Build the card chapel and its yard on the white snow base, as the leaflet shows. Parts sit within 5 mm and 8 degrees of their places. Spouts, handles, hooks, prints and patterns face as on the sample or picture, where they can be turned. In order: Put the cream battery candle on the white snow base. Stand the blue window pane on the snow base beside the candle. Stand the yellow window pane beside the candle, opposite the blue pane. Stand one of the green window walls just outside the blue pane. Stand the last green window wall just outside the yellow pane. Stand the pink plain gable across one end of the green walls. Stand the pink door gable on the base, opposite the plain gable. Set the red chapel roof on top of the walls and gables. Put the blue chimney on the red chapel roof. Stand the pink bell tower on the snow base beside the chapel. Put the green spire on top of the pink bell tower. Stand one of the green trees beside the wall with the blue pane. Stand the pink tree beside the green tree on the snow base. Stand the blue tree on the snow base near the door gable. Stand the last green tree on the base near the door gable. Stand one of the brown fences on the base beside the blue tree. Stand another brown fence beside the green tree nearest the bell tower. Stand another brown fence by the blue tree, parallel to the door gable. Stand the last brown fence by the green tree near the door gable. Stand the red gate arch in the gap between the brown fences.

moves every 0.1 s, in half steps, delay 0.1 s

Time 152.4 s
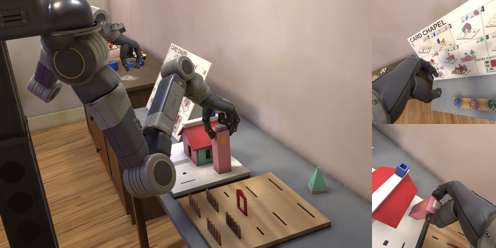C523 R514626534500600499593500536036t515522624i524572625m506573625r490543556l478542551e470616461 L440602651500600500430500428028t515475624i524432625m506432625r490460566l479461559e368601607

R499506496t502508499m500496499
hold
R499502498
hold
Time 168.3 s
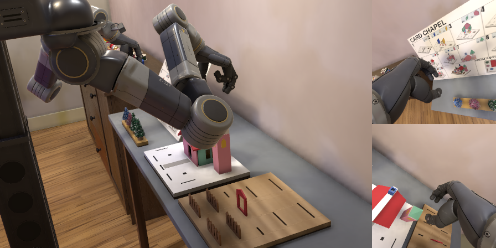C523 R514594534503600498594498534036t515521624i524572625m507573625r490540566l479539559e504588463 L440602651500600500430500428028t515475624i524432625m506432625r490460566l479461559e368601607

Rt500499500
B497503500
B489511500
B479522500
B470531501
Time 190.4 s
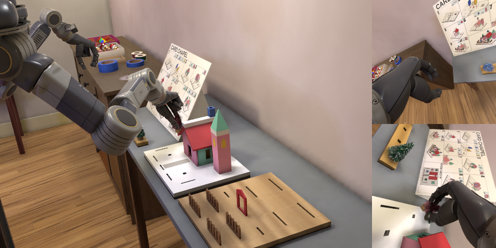C523 R482637585545589501502498600022t515527624i524564626m507563625r490541561l478540555e451596482 L393602673500600500431500428028t515475624i524432625m506432625r490460566l479461559e322601628

R518528479500510500500
R505524492
R499514498
R497504499499500498500t499504499i500497499m499498499
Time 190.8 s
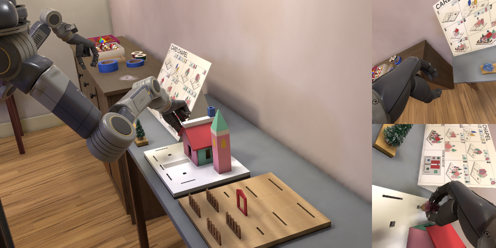C523 R486643581545589498509498600022t515527624i524564626m507563625r490541561l478540555e448599480 L393602673500600500431500428028t515475624i524432625m506432625r490460566l479461559e322601628

hold
hold
R497502499499500503500
R499508498e508492504
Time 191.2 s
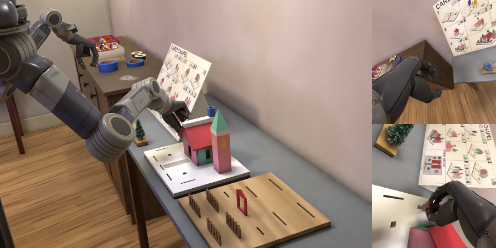C523 R485644581545589497509498600022t514527624i524563626m506563625r490541560l478540555e448600480 L393602673500600500431500428028t515475624i524432625m506432625r490460566l479461559e322601628

R499508498
R499504498
R499504498t501505499
R499504498
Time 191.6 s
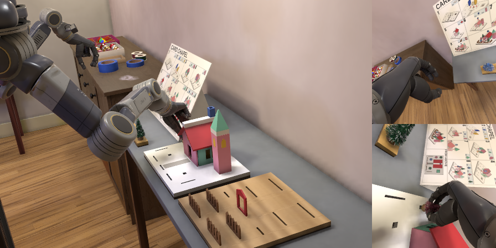C523 R486645581544590497509499600021t514527624i524563625m506563625r490541561l478540555e448599480 L393602673500600500431500428028t515475624i524432625m506432625r490460566l479461559e322601627

R497504499
R497504499
R499508498
R499510498
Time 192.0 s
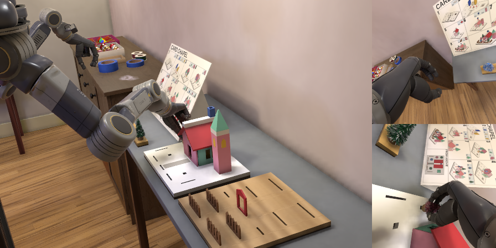C523 R485646582544590497509499600021t513527624i524563625m506563625r490541560l478540555e448599481 L393602673500600500431500428028t515475624i524432625m506432625r490460566l479461559e322601627

hold
R501506496t503505499
hold
hold
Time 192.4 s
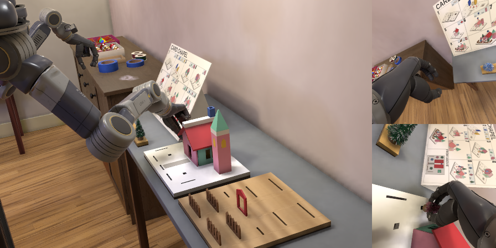C523 R485646582545589497509499600022t513526624i524563625m506563625r490541561l478540555e448599481 L393602673500600500431500428028t515475624i524432625m506432625r490460566l479461559e322601627

R499500498
R499494498
R499490498
R499488498
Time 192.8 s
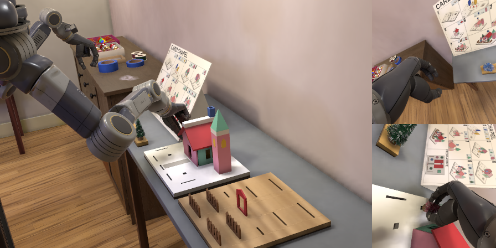C523 R485646582544590497509499600022t515526624i524563625m506563625r490541561l478540555e448599481 L393602673500600500431500428028t515475624i524432625m506432625r490460566l479461559e322601628

hold
hold
hold
hold
R499498498501500502500
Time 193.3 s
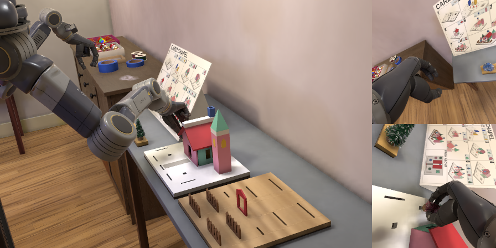C523 R485645582544590497509499600022t515526624i524563625m506563625r490541561l478540555e448599481 L393602673500600500431500428028t515475624i524432625m506432625r490460566l479461559e322601627

R499498498499500504500
R501498497497500510500
R501500497496500512500
R501498497497500510500
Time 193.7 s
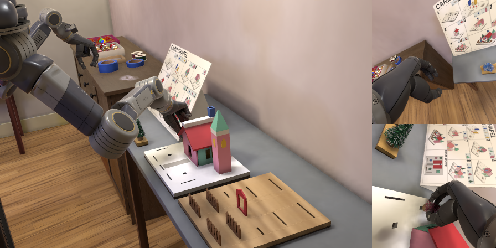C523 R485645582540592495509501600022t515526624i524563625m506563625r490541560l478540555e450598481 L393602673500600500431500428028t515475624i524432625m506432625r490460566l479461559e322601627

R499498498500500506500
R499498498501500504500
hold
Rt500506499
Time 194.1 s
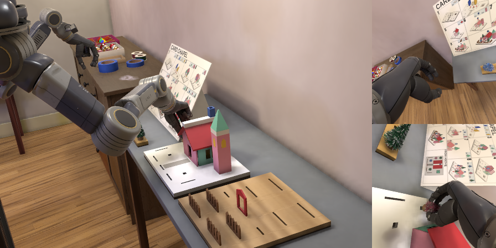C523 R485645582535593495509502600022t515526624i524563625m506563625r490541560l478540555e451596482 L393602673500600500431500428028t515475624i524432625m506432625r490460566l479461559e322601627

hold
hold
R499500496
R499502496
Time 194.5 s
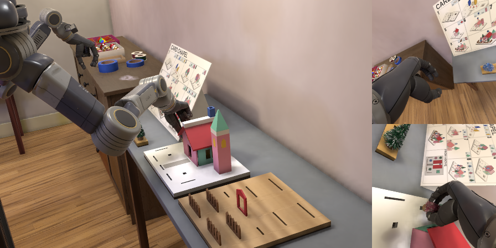C523 R485645582535593495509502600022t515527624i524563626m506563625r490541561l478540555e451596482 L393602673500600500431500428028t515475624i524432625m506432625r490460566l479461559e322601627

R499504498
R499504498
R497504499
R497504499
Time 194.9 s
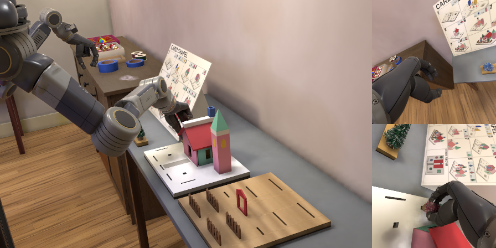C523 R485646582535593495509502600022t515527624i524563626m506563625r490541560l478540555e451597482 L393602673500600500431500428028t515475624i524432625m506432625r490460566l479461559e322601627

R499504498
R499504498
R499506498
R497506499
